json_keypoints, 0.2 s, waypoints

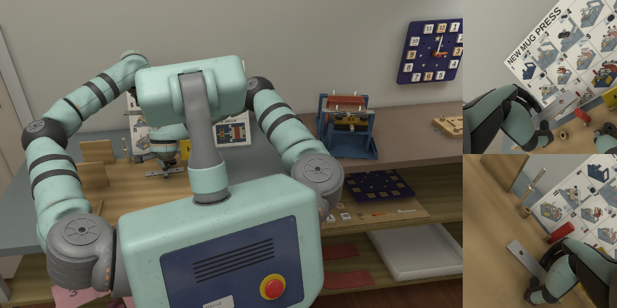R 609 9 6, 0 0 -100, 99 -17 0, 15, tips 14 19 90, 14 58 91, 5 37 62. L 674 38 198, 0 1 -100, -100 0 0, 9, tips 14 -24 91, 15 -53 92, 5 -38 53. Base. Camera -364 134 688, 79 -29 -54, -36 -93 -3
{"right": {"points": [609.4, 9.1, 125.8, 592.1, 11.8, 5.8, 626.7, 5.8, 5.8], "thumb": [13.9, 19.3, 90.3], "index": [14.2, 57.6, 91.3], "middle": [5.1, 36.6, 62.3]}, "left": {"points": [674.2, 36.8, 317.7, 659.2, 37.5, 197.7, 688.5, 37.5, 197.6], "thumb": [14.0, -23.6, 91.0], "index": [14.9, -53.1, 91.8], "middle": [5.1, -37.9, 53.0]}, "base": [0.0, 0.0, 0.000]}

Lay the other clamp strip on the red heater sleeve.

{"right": {"points": [609.6, 9.5, 125.5, 593.7, 11.9, 5.5, 625.3, 6.5, 5.5], "thumb": [13.8, 20.7, 90.3], "index": [14.1, 53.0, 91.3], "middle": [5.1, 36.7, 62.3]}, "left": {"points": [674.7, 36.8, 317.7, 664.4, 37.5, 197.7, 684.4, 37.4, 197.6], "thumb": [14.9, -31.2, 87.7], "index": [16.0, -45.8, 88.4], "middle": [5.1, -37.9, 52.9]}, "base": [0.1, 0.8, 0.001]}
